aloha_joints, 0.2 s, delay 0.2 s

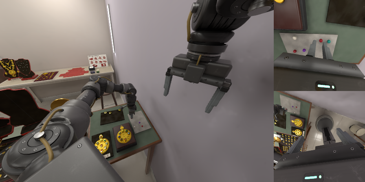R joints 158 -10 -117 90 -39 66 -154, 380 75 539, 0 0 -100, 0 -100 0, 110. L joints 82 49 -109 79 -65 0 79, 530 446 54, 0 0 -100, 66 75 0, 22. Torso joints 880. Base. Camera 120 55 715, 65 52 -56, 62 -78 0
[1.432, 0.860, -1.895, 1.380, -1.135, -0.008, 1.385, 0.20, 2.765, -0.181, -2.047, 1.563, -0.680, 1.160, -2.693, 1.00, 0.880, 0.000, 0.000, 0.000]

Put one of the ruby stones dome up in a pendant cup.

[1.405, 0.834, -1.902, 1.316, -1.106, 0.005, 1.335, 0.20, 2.763, -0.182, -2.048, 1.562, -0.679, 1.160, -2.693, 1.00, 0.880, 0.000, 0.000, 0.000]
